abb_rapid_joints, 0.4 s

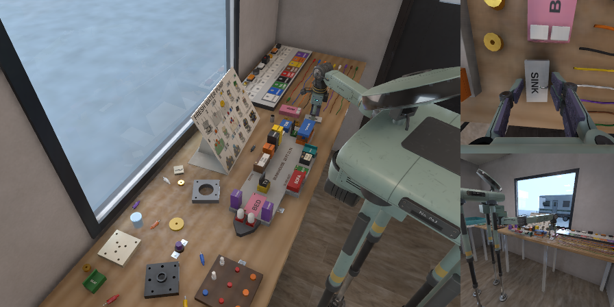R joints 85 96 -87 75 -85 95 -35, 640 -447 826, 0 0 -100, 44 -90 0, 51. Torso joints 580. Base. Camera -28 766 1814, 53 -50 -69, -69 -72 0
MoveAbsJ [85.0,96.4,-87.1,75.1,-84.6,94.5,-35.5], vmax, fine, tool0;
g_MoveTo 51.1;
Set_torso [579.9];
Set_base [0.0,0.0,0.0];

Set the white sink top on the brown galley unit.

MoveAbsJ [85.1,96.1,-87.4,75.4,-84.9,94.1,-35.4], vmax, fine, tool0;
g_MoveTo 33.1;
Set_base [0.0,-0.2,0.0];
